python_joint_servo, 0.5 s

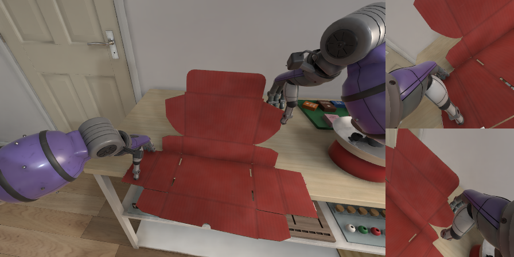R joints 101 32 -37 96 48 -99 28, 619 -163 965, -1 -1 -100, 98 17 -1, 53, tips 15 13 124, 21 81 125, 4 81 126, -12 81 122. L joints 80 56 -53 111 41 -67 46, 566 222 775, 4 0 -100, -100 9 -4, 96, tips 14 13 123, 21 -106 124, 5 -106 125, -13 -107 122. Torso joints 302. Base. Camera 204 11 1198, 80 11 -60, 13 -99 0
right.servo_j([1.768, 0.559, -0.645, 1.684, 0.841, -1.730, 0.489])
right.gripper.move(0.053)
right.move_thumb(0.015, 0.013, 0.124)
right.move_index(0.021, 0.081, 0.125)
right.move_middle(0.004, 0.081, 0.126)
right.move_ring(-0.012, 0.081, 0.122)
left.servo_j([1.396, 0.972, -0.928, 1.942, 0.707, -1.175, 0.796])
left.gripper.move(0.096)
left.move_thumb(0.014, 0.013, 0.123)
left.move_index(0.021, -0.106, 0.124)
left.move_middle(0.005, -0.106, 0.125)
left.move_ring(-0.013, -0.107, 0.122)
torso.move(0.302)
base.move(0.000, 0.000, 0.000)

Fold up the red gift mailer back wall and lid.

right.servo_j([1.456, 0.825, -0.476, 2.186, 1.024, -1.614, 0.490])
right.gripper.move(0.051)
right.move_thumb(0.015, 0.014, 0.124)
right.move_index(0.021, 0.078, 0.125)
left.servo_j([1.385, 0.970, -0.935, 1.933, 0.699, -1.164, 0.797])
left.move_thumb(0.015, 0.009, 0.124)
left.move_middle(0.005, -0.108, 0.126)
torso.move(0.301)
